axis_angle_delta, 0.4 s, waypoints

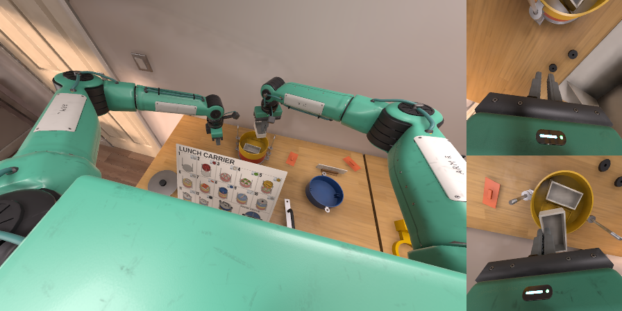R 663 2 176, 0 0 -100, -36 93 0, 2. L 565 207 132, -1 0 -100, -93 -37 0, 13. Base. Camera 125 19 739, 52 13 -84, 25 -97 0

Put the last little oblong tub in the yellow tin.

right position: 0.1 1.1 -1.0; rotation: 0.01 -0.01 1.00 17.3; gripper: 0.0
left position: 0.0 0.0 0.0
base: 0.0 0.0 0.0
